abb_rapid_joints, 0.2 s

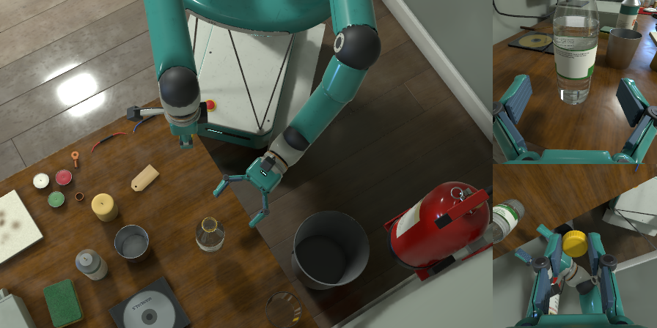R joints -23 60 37 -18 91 -84, 607 -20 259, 0 0 -100, -95 -32 0, 31. L joints 10 66 96 141 61 -7, 703 107 91, 88 -46 -9, -47 -88 0, 96. Torso joints 516. Camera 1059 163 1531, -31 -3 -95, -23 97 4
T_ROB_R: MoveAbsJ [-23.5,60.4,36.8,-18.2,91.1,-84.3], vmax, fine, tool0;
T_ROB_R: g_MoveTo 30.5;
T_ROB_L: MoveAbsJ [9.9,66.1,95.6,141.1,61.3,-6.6], vmax, fine, tool0;
T_ROB_L: g_MoveTo 96.0;
Set_torso [515.8];

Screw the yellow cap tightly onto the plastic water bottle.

T_ROB_R: MoveAbsJ [-23.5,60.4,36.8,-18.1,91.1,-84.3], vmax, fine, tool0;
T_ROB_R: g_MoveTo 0.2;
T_ROB_L: MoveAbsJ [8.7,67.7,91.1,140.8,58.8,-4.6], vmax, fine, tool0;
